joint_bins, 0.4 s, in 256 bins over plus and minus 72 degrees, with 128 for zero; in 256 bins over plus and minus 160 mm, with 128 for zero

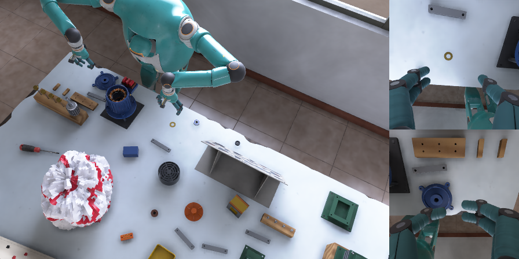R joints 68 86 -59 137 -92 83 -25, 319 -266 148, 0 0 -100, 5 -100 0, 25, tips 0 -22 129, 12 20 131, -12 20 131. L joints 81 90 -74 137 -90 76 -21, 320 269 152, 0 -1 -100, 4 -100 1, 91, tips 0 55 145, 12 -54 146, -12 -54 147. Torso joints 468. Base. Camera 1022 741 1529, -42 -19 -89, -48 88 4

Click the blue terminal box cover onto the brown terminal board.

128 128 128 128 128 128 128 247 128 89 140 128 169 140 128 169 140 128 128 128 128 128 128 128 185 128 128 128 128 128 128 128 128 128 128 128 128 128
